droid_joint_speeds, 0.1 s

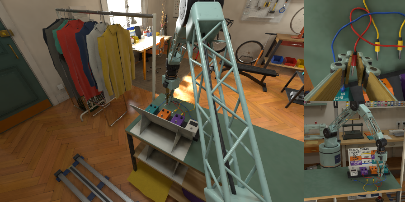R joints 14 49 92 0 38 -121, 857 -204 77, 1 0 -100, -95 -30 -1, 11. Torso joints 155. Base. Camera 62 185 777, 75 -23 -62, -29 -96 0

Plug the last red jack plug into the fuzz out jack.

[0.00, -0.09, 0.16, 0.01, -0.06, -0.69, 1.00, 0.000, 0.000, 0.000, 0.00]
